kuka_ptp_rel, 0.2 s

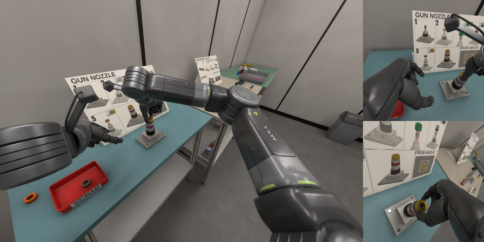R joints 110 30 -87 92 63 -102 93, 590 -159 118, 0 1 -100, 80 -60 0, 14, tips 14 27 124, 16 67 126, 6 45 63, -10 42 56, -22 41 51. L joints 106 30 -81 124 50 -86 135, 497 -11 157, 30 -60 -74, -89 -45 0, 35, tips 15 -12 124, 15 -81 126, 7 -43 74, -10 -40 66, -22 -40 59. Torso joints 190. Base. Camera 151 -45 438, 68 -44 -59, -49 -87 8

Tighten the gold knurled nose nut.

R: PTP_REL {A1 0.66, A2 -0.26, A3 -1.00, A4 -0.21, A5 0.54, A6 0.02, A7 0.93}
R: GRIP(0.0)
R: SET_thumb({thumb_x 0.9, thumb_y 0.6, thumb_z 0.0})
R: SET_ring({ring_x -0.9, ring_y 1.7, ring_z -0.5})
R: SET_little({little_x -0.3, little_y 1.0, little_z -1.0})
L: GRIP(35.6)
